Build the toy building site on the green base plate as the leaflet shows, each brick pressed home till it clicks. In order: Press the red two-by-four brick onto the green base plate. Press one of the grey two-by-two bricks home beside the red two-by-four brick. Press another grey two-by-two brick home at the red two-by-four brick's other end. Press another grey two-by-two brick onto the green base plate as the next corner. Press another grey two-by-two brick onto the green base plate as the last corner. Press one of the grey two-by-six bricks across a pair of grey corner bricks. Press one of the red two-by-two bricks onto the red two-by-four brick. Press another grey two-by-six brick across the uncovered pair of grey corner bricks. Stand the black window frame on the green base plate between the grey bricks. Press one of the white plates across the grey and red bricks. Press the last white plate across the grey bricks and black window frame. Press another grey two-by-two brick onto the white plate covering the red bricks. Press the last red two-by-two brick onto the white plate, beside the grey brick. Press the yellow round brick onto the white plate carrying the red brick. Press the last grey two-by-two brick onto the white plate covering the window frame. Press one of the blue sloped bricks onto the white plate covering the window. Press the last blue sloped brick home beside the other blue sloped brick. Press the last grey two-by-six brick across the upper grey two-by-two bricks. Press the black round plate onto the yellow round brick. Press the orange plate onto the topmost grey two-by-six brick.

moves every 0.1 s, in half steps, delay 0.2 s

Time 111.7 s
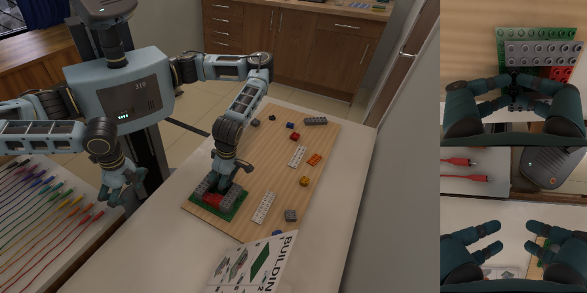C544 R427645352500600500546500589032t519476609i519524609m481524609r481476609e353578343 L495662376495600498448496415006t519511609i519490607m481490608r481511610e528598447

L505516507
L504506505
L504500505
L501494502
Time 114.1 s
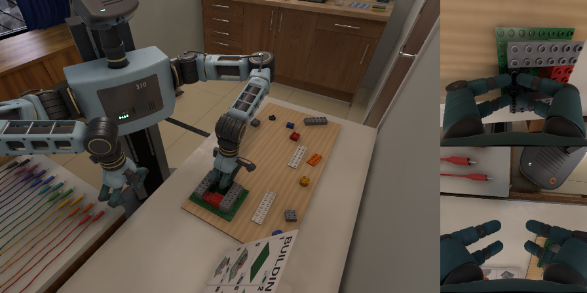C544 R428645352500600500546500589032t519476609i519524609m481524609r481476609e353578343 L496662377492600495447492415006t519511609i519490608m481490609r481511610e529599450

hold
L501494502
L503492503501500497500
L503490503
hold
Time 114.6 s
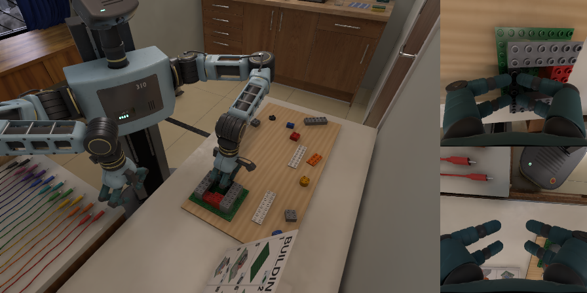C544 R428645352500600500546500589032t519476609i519524609m481524609r481476609e353578343 L496661377492600495448491415006t519511609i519490608m481490609r481511610e529599450

hold
hold
hold
L503490503499500503500
L507482506500498504500
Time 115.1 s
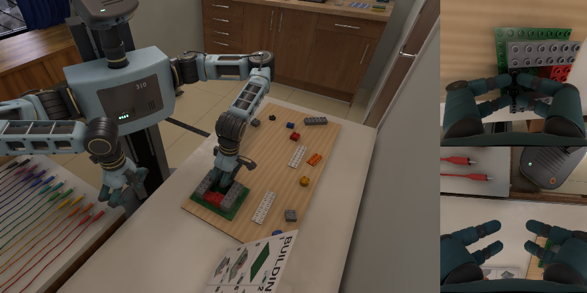C544 R428645352500600500546500589032t519476609i519524609m481524609r481476609e353578343 L497661377493600496448492415005t519511610i519490607m481490608r481511610e529598450

L509482505
hold
L501496502
L501502502
